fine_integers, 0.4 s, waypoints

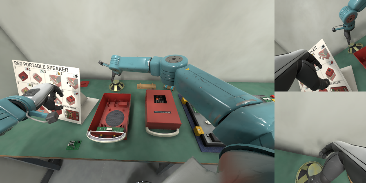R 771 -173 90, 31 28 -91, 67 -74 0, 70, tips 15 4 124, 21 90 125, 4 90 125. L 559 117 195, 41 -9 -91, -89 19 -42, 23, tips 15 -20 124, 15 -73 125, 6 -43 74. Base. Head -29 43. Camera 185 -40 484, 64 -35 -68, -48 -88 0
77055,-17338,9044,-27279,-10504,-6071,7016,1526,441,12424,2124,8953,12533,417,8962,12532,55938,11652,19519,-17761,22049,-4900,2344,1535,-1999,12409,1533,-7344,12526,649,-4341,7427,0,0,0,-4992,7513

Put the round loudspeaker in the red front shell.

77201,-17193,4356,-27313,-10454,-6103,7005,1516,472,12428,2135,9000,12527,375,8956,12529,55941,11659,19518,-17762,22051,-4903,2378,1522,-2020,12407,1447,-7339,12517,648,-4347,7444,-7,27,-1,-4990,7513
